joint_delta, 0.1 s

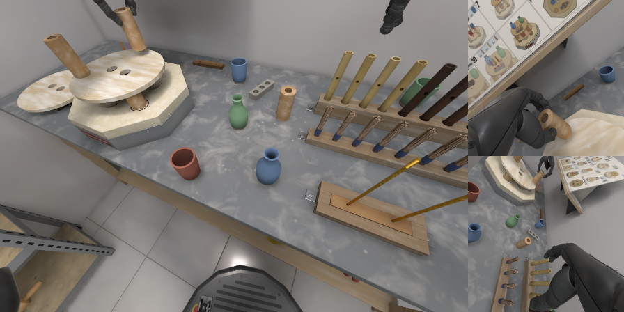R joints 152 49 -91 101 104 -79 7, 536 -177 259, 18 -18 -97, 70 71 0, 83, tips 15 -3 124, 24 96 126, 7 96 126, -10 40 66, -21 39 60. L joints 135 46 -90 49 100 -69 -11, 733 402 226, 17 -5 -98, -95 25 -17, 32, tips 16 -21 124, 24 -68 125, 7 -69 125, -10 -43 56, -22 -42 51. Torso joints 81. Base. Camera 251 18 359, 54 15 -83, 18 -98 -7

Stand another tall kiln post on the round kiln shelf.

R500500500500500500500499t500501500i500499500m500499500r500500500l500500500 L493509500519496508510485t501485497i499507498m500507498r500500500l500500500
